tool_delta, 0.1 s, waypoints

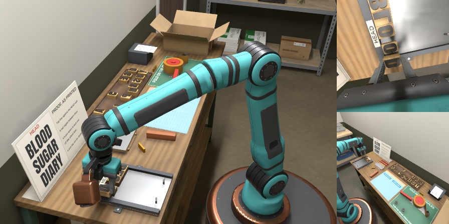R -187 875 829, 0 100 0, 96 0 -27, 44. Camera 942, 1 57 82, 100 -2 0

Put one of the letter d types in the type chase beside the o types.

R500500512500500501489
